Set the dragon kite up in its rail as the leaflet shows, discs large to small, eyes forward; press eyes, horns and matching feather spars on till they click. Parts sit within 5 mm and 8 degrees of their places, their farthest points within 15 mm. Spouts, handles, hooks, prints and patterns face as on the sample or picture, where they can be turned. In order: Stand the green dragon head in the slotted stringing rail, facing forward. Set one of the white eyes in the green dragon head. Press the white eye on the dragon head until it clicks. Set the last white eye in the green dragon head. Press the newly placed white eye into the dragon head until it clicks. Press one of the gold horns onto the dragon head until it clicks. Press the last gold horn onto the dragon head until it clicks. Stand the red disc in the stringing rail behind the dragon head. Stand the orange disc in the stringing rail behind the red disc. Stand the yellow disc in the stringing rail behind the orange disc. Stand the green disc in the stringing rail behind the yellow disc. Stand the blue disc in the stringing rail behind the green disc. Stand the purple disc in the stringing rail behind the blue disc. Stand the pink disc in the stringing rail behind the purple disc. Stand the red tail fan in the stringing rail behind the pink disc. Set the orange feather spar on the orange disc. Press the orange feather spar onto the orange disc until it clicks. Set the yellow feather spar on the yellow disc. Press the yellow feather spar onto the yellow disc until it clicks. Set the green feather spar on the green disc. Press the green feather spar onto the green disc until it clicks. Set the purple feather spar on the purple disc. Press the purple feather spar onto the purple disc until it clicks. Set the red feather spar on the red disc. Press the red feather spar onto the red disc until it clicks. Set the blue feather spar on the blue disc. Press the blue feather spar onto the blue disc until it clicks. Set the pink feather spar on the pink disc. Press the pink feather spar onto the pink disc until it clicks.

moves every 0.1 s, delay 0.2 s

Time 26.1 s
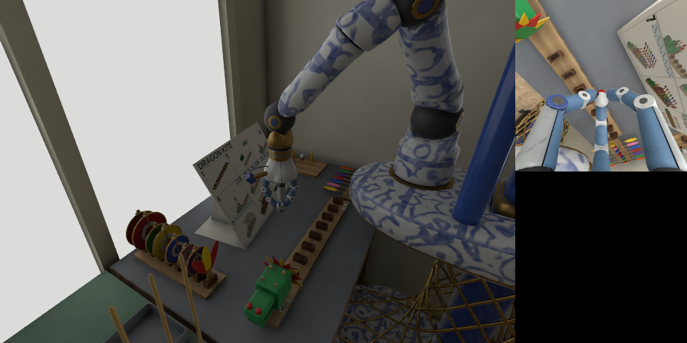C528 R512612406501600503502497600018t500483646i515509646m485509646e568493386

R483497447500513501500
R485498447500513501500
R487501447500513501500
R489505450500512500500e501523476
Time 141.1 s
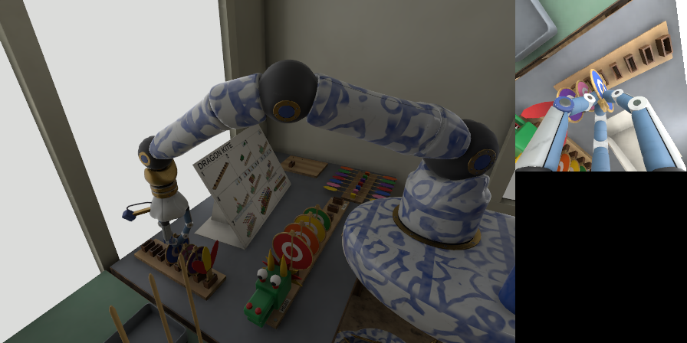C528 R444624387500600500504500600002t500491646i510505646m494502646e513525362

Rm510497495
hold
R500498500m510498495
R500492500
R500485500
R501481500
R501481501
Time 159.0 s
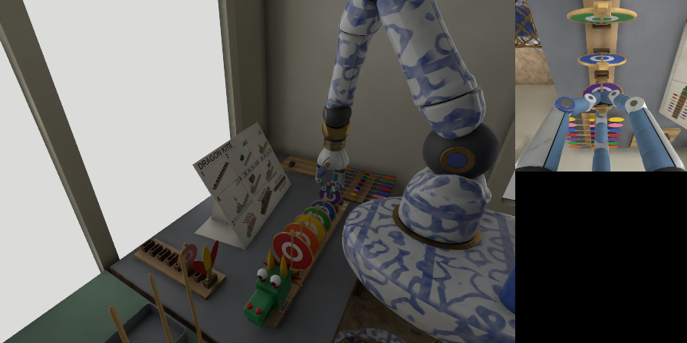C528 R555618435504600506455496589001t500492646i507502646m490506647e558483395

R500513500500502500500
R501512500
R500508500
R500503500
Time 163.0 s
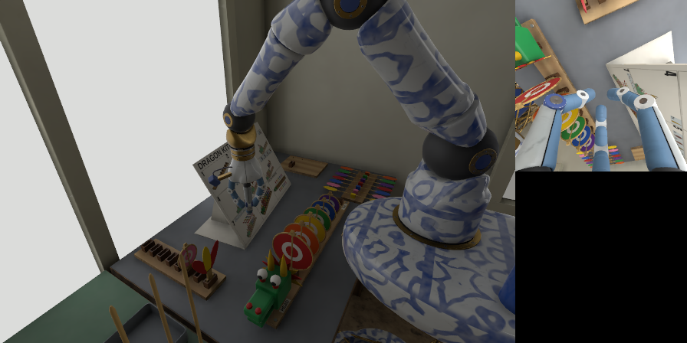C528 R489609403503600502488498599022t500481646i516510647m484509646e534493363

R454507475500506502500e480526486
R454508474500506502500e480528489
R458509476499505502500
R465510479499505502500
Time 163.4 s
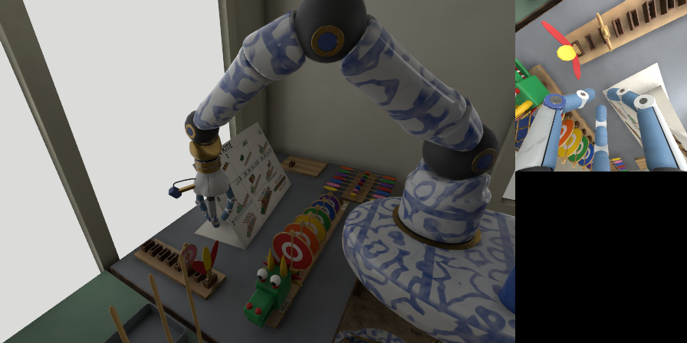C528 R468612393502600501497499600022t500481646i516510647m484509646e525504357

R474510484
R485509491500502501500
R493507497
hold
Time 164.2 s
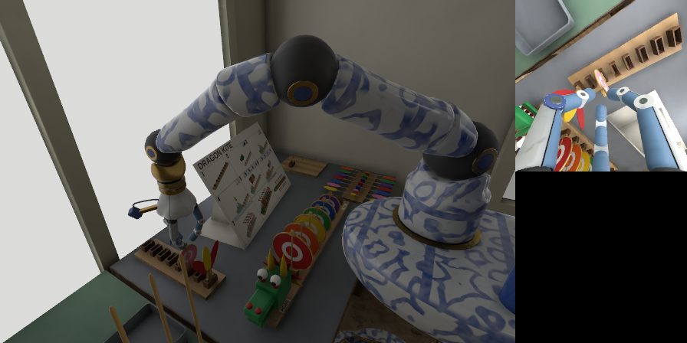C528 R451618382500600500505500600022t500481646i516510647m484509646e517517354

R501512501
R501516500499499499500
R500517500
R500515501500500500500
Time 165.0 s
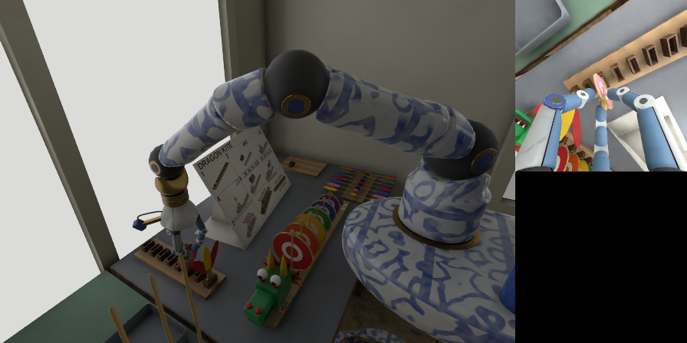C528 R451627382501600500504500600022t500481646i516510647m484509646e515522355

Rt500502501i497498500m502499501
Rt500504501i495497500m504498501
R500500500t500505500m504498500
Rt500506500i495497500m505497500
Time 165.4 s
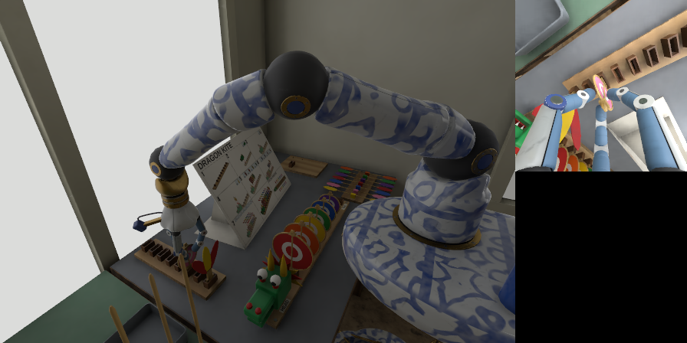C528 R451628382501600500504500600020t500482647i515509647m484509647e515522355

Rt500506500i495497500m505497500
Rt500506500i495497500m505497500
Rt500502499i499499499m506497499
Rt500500499m506497499
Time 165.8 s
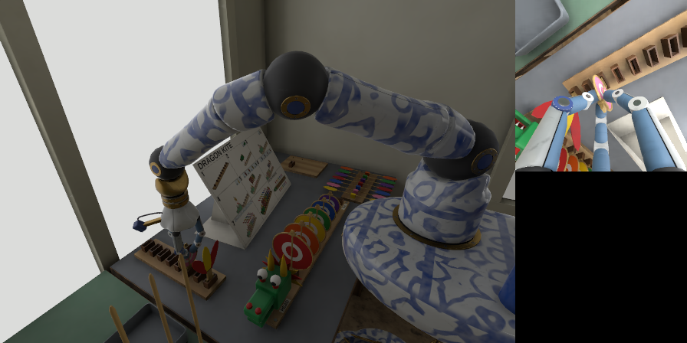C528 R451628382501600500504500600008t500489647i510506648m489506647e515522355

Rt500503499i496497498m503499499
Rt500506498i491495496m506497496
Rt500509496i487493494m509495494
Rt500510495i485492492m511494493
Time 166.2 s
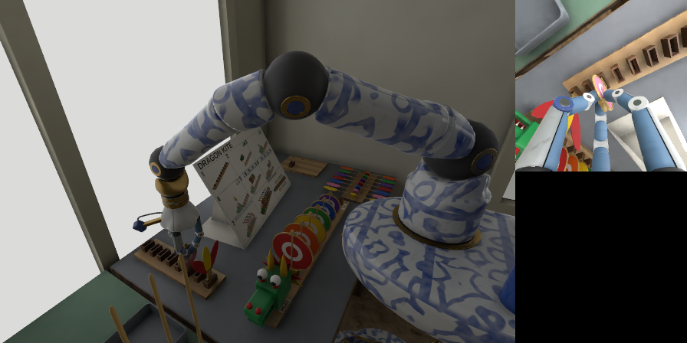C528 R451628382501600500504500600004t500490647i511506648m492504647e515522355

Rm510496494
Rm510496494
Ri487491492
Rt500508496
hold
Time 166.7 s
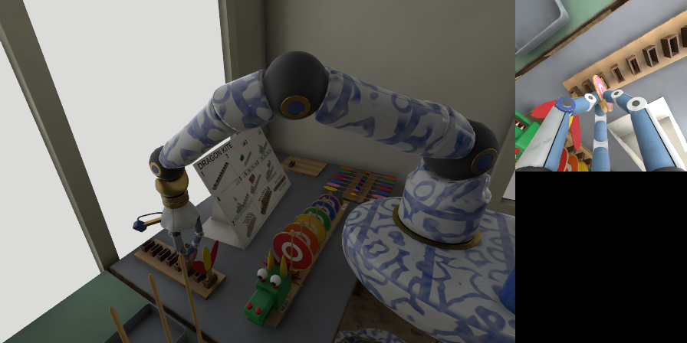C528 R451628382501600500504500600001t500492646i509506647m493503646e515522355

R501498500
R501492500
R500486500
R500484500
R502485501500501500500
R510484505500504500500i486490492m510497495
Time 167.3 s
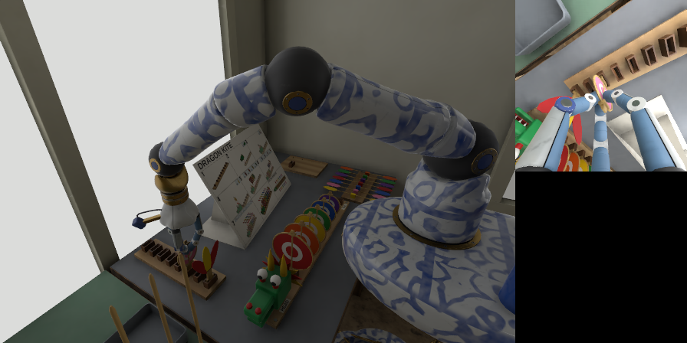C528 R451625382501600500504500600001t500492646i509506647m493503646e515520355

R519482510500508500500
R529481517500513500500
R536481524500516500500e517474500
R540482528500518499500
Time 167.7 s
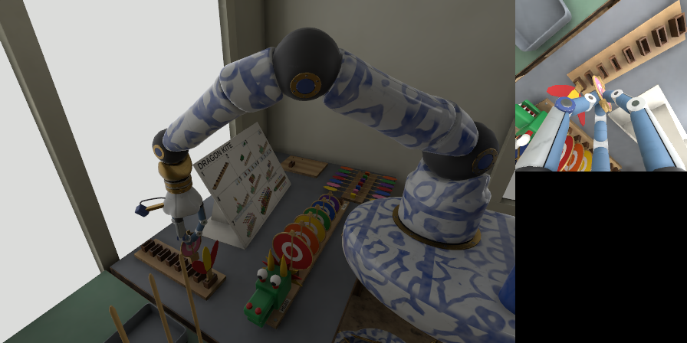C528 R455618384500600500510500600001t500492646i509506648m493503646e519513355

R542483530500518499500
R543485532500519499500
R543486532500519499500
R543487532500519499500
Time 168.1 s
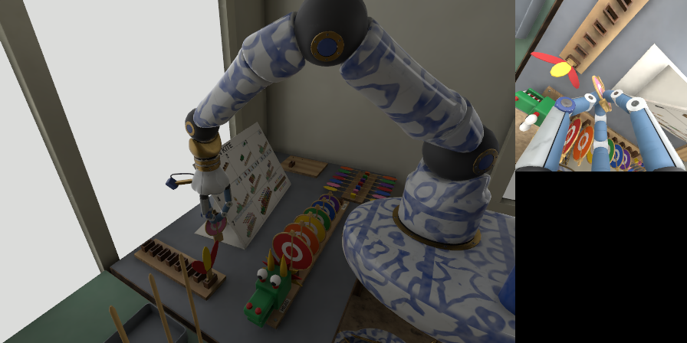C528 R472610396500600500535500594001t500492646i509506648m493503646e527502356

R544488532500519499500i486490491m510498495
R544489532500518499500
R544489532501518499500
R544490531501518499500e511489509
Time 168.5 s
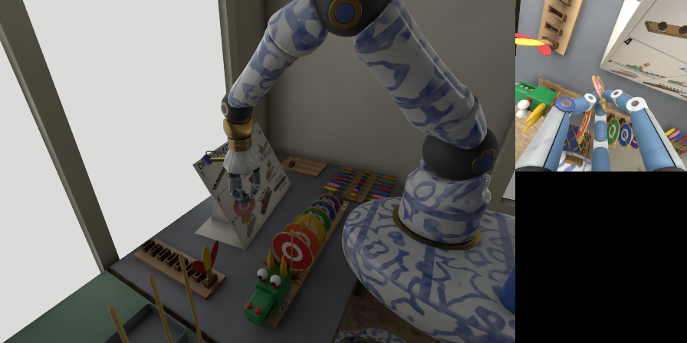C528 R490604409500600499559501581001t500492646i509506648m493503646e534493361

R545491531500519499500e510491510
R545493530500519500500e510492512
R546493529500519500500
R546494528500518499500
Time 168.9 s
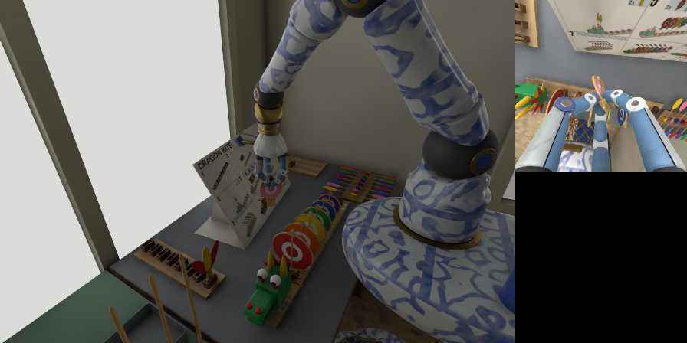C528 R509600422500600500579500561001t500492646i509506648m493503646e540488366

R547496527500518499500i486489490m510499495
R547499526501518499500
R548502524501518499500
R548506522500518499500
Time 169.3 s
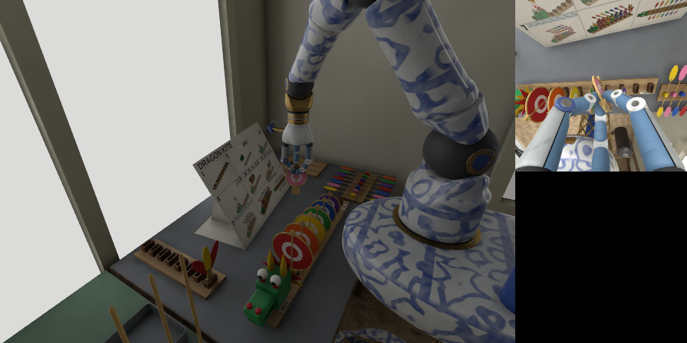C528 R529598435499600499593501537001t500492646i509506648m493503646e545485373

R545510519500517499500
R537513514500515500500
R529515509500512500500
R519515505501508499500
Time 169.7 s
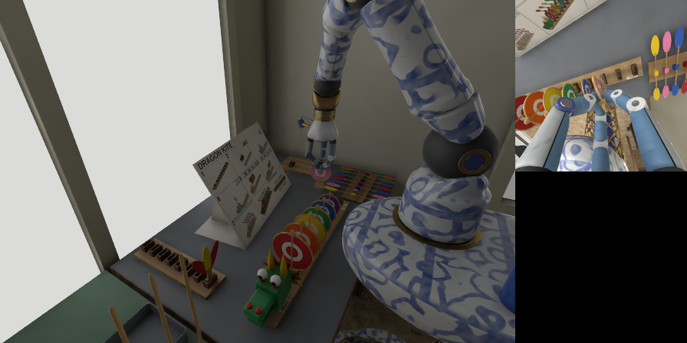C528 R549600444500600499599500512001t500492646i509505648m494503646e546485382

R512513503501506499500m509500496
R509512501500504500500
R507512501500502500500
R506512501
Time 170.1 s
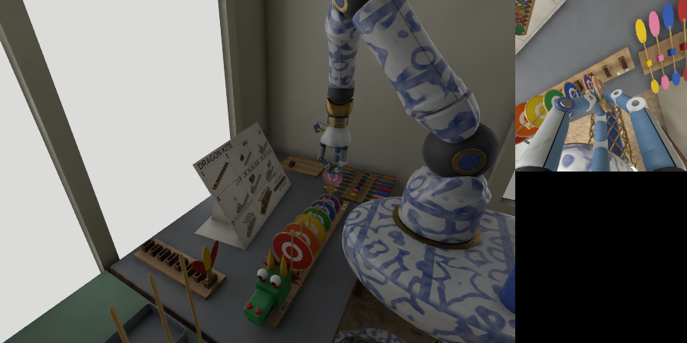C528 R559606447500600500600500497001t500492646i509505648m494503646e545488389

R504513500
R503514500
R503515500
R502516500e495509511
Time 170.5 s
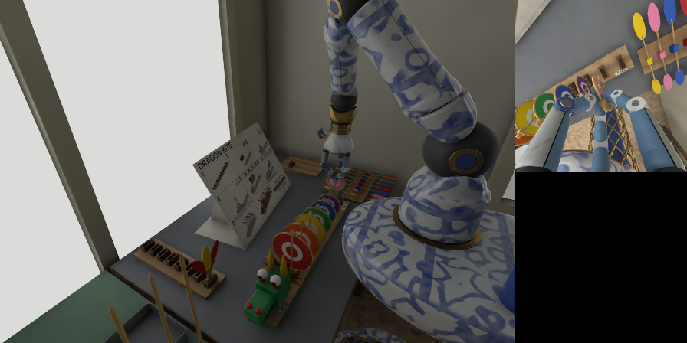C528 R561612447500600500600500496001t500492646i509505648m494503646e544490394

R501515500e495509510
R501509500e497505506
hold
hold
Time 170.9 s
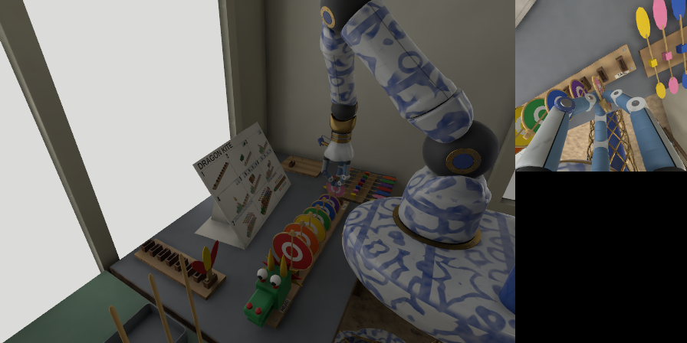C528 R562619447500600500600500496001t500492646i509505648m494503646e543494398

Ri485488489
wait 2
R499500501501500499500
R498501501503499498500
R498501501504499497500
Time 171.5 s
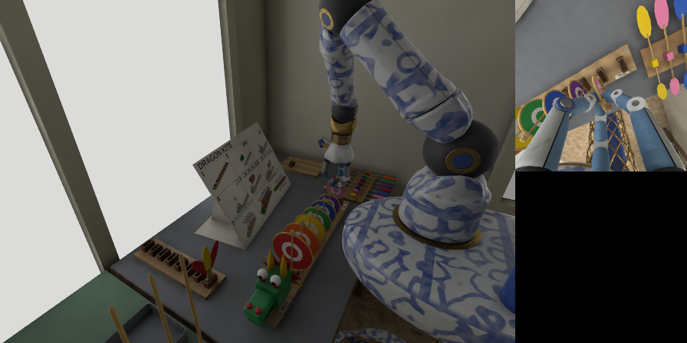C528 R562619447500600500600500496001t500492646i509505647m494503646e542494399

R498502501504499497500
R499506501
R500511500
R500512500
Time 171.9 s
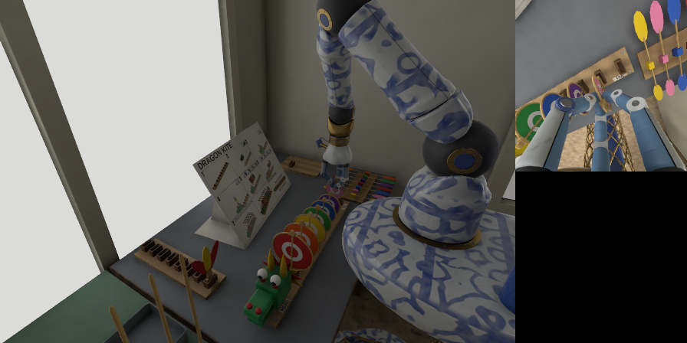C528 R562620448504600505600496497001t500492646i509505647m494503646e541494396

R500511500
R500510500
R500509500
R500506500
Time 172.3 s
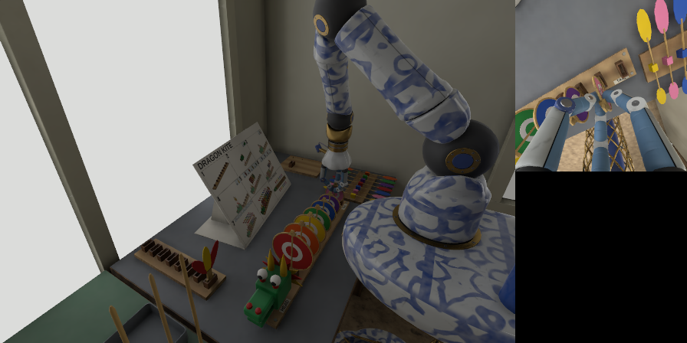C528 R562625448504600505600496497001t500492646i509505647m494503646e540497400

hold
hold
hold
Rt500504498i492494495m504500498
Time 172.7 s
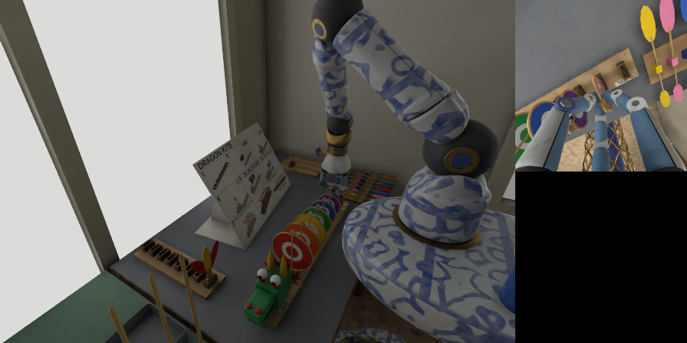C528 R562627448504600505600496497001t500492646i509505647m494503646e540498402

Rt500501500i499500500m501500500
Rt500499500i501500500m499500500
Rt500498500i501500500m499501500
Rt500497499i501500499m498501499
Rt500497500i502501499m497502500
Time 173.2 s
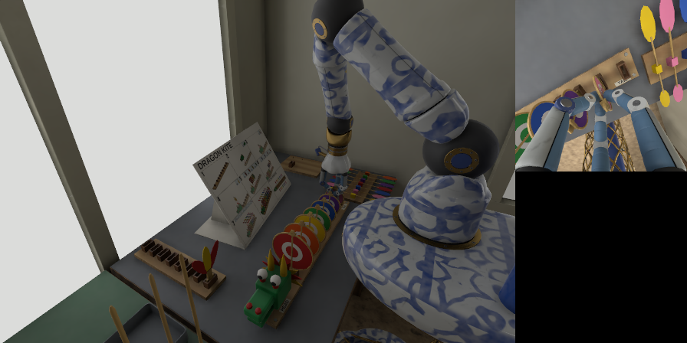C528 R562627448504600505600496497004t500491647i511507648m492503646e540498402

Rt500491500i506504499m492506500
hold
Ri504502499
hold
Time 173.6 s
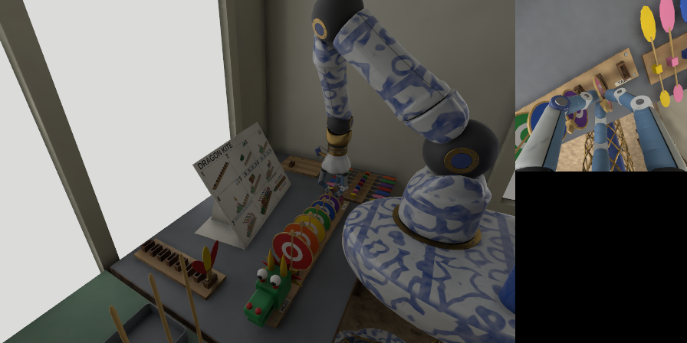C528 R562627448504600505600496497015t500485646i514508647m488506646e540498402

R500495500
R500486500
R500480500500500499500t500502499i498499499m502499499
R500479500t500505498i494497497m506497497
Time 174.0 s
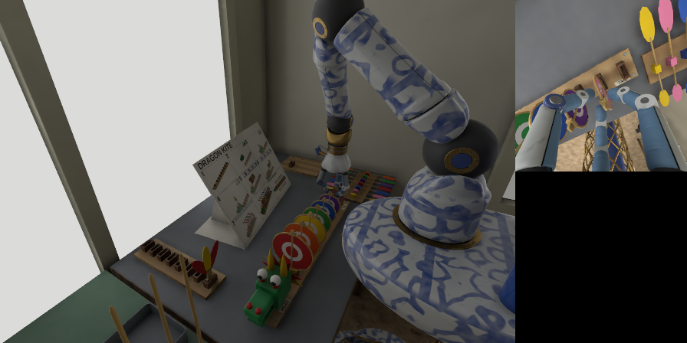C528 R562626448504600505600496497022t500481646i517510646m484509646e540498401

R498481499t500501500i499500500m501500500
R496484497500499500500t500502499i497498499m503498499
R489485494499497500500t500497501i502501502m497502502
R479485489499496500500t500498501
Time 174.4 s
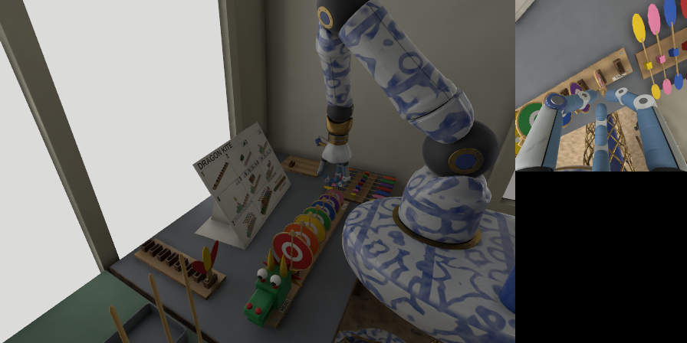C528 R561617448505600505600495497016t500484645i514508645m487508645e541494395

R469485482499495500500
R463486475499494500500
R459489472499493500500
R458492470499493501500
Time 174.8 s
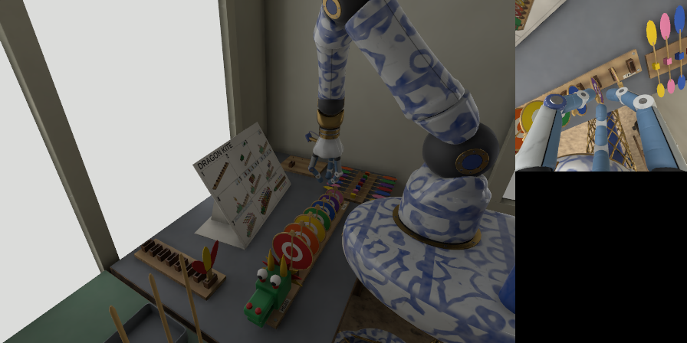C528 R551611442504600505600496504020t500482646i515509646m485509646e540490385

R458494469499494501500
R457495467499494501500e497502469
R457497466498493501500e496504470
R458498466498493501500e497504474
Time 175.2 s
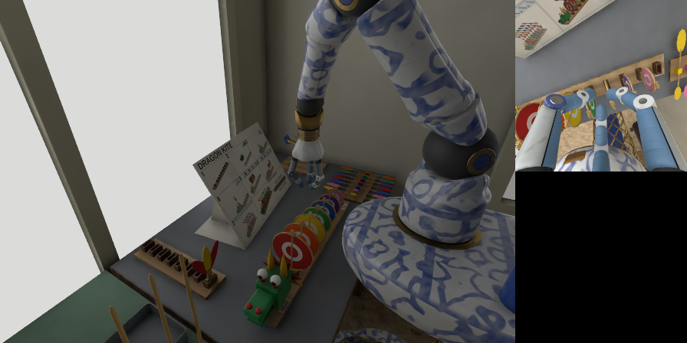C528 R533607429503600504599496513020t500482646i515509646m485509646e540488370

R458499466499493501500
R459499466499493501500
R458500465498493501500
R459500466499493501500
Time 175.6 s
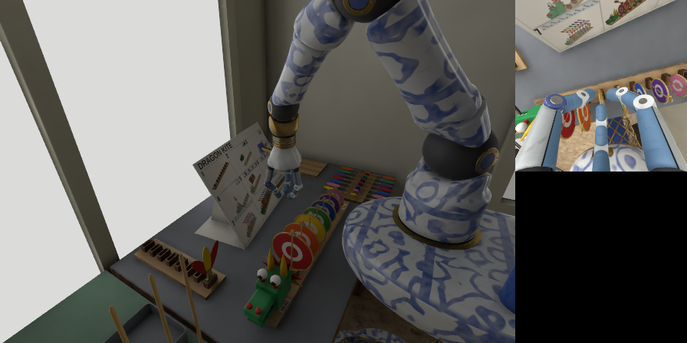C528 R515607414502600503597497524020t500482646i515509646m485509646e538490357

R459501466499493501500
R458501465499493501500
R459501466498493501500
R459502466499493501500
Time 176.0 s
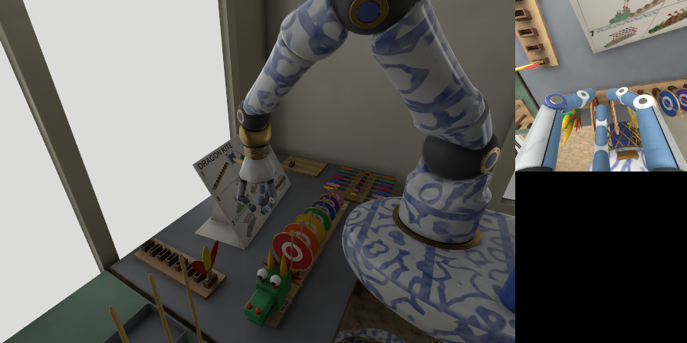C528 R497607399502600502594498534020t500482646i515509646m485509646e536494348

R459503467499494502500
R458504467499494502500
R460505470499495501500e487521488
R467507475
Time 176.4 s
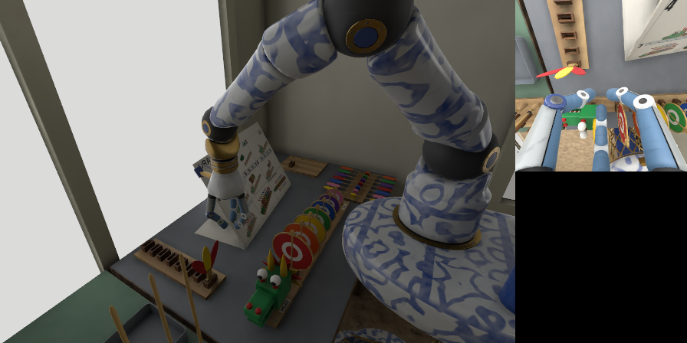C528 R479608384501600501590499543020t500482646i515509646m485509646e533500342

R475508482
R485508490
R493506496
R498503499
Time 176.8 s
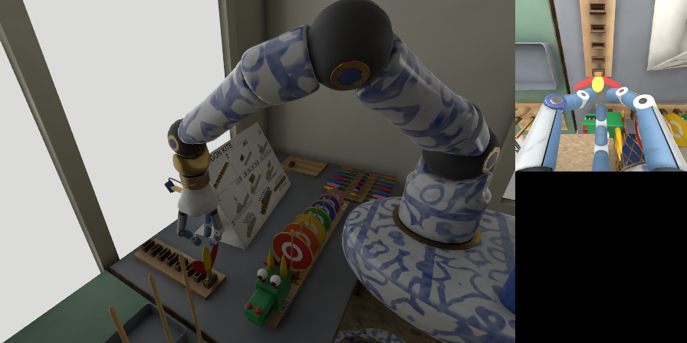C528 R466611374501600500589499546020t500482646i515509646m485509646e527508338

hold
hold
hold
hold
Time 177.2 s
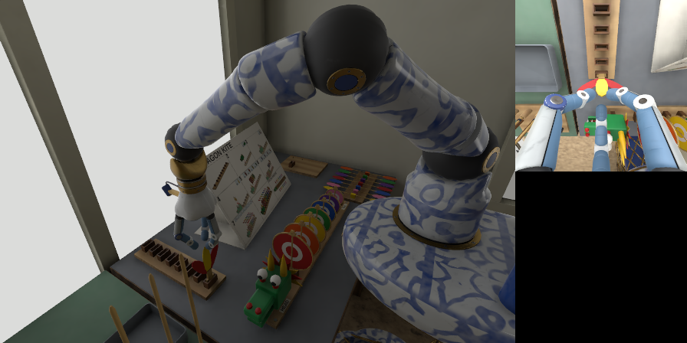C528 R465613374500600500589500546020t500482646i515509646m485509646e526510338

hold
R500499501
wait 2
R500500500
hold
R500501500
R499507501
R499513501
R499517500
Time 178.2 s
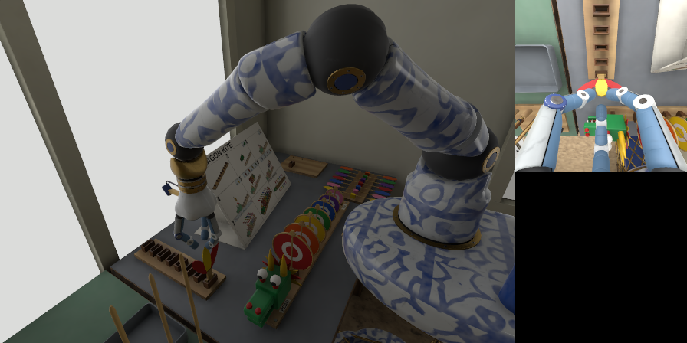C528 R465613374500600500589500546020t500482646i515509646m485509646e526510338

R500519500
R500517500
R500513500499500500500
R501507500
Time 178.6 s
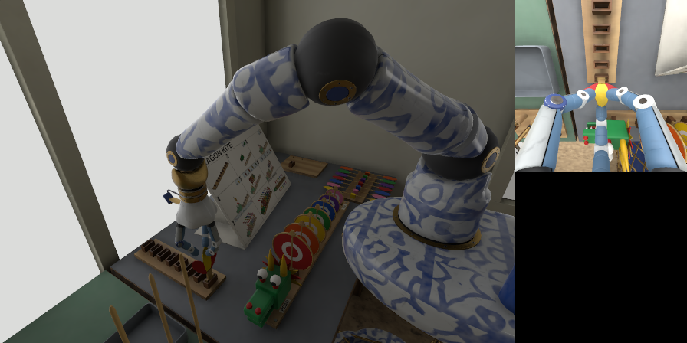C528 R464620374500600500589500546020t500482646i515509646m485509646e524513338

hold
hold
Rt500503500i498499500m502499500
Rt500505500i496498500m504497500
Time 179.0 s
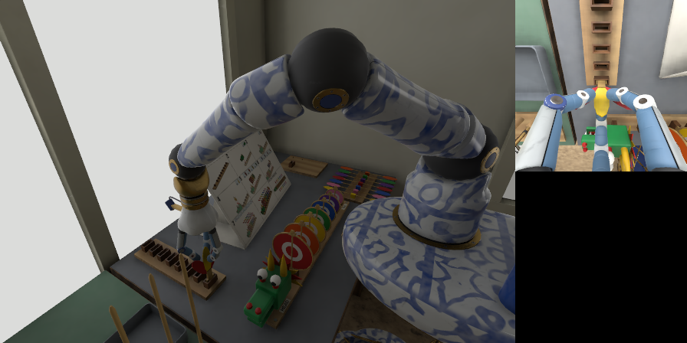C528 R465623374500600499589500546020t500482646i515509646m485509646e522515339

hold
Rt500505500i496497500m504497500
Rt500505500i496497500m504498500
Rt500505500i496497500m504498500
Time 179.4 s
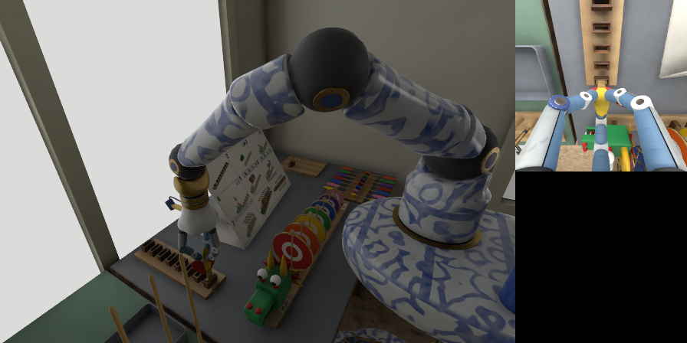C528 R465623374500600499589500546012t500486646i512507647m488507647e522515339

Rt500505500i495498500m504498500
Rt500503500i495498500m501500500
Rt500499500i495498500
Rt500503498i496498497m506496497
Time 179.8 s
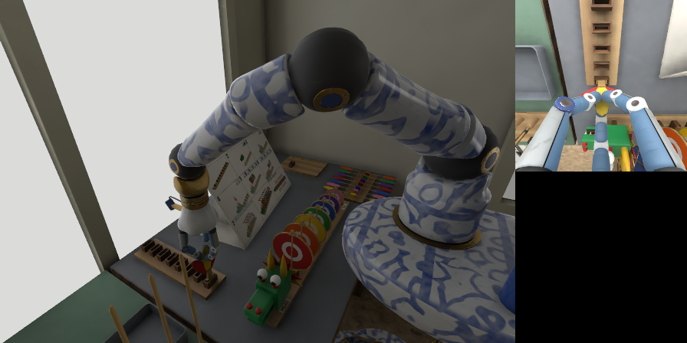C528 R465623374500600499589500546003t500491647i508504647m491506647e522515339

Rt500507496i493496494m510493494
Rt500510495i490494492m513492492
Rm512493493
Rt500508496i490495494
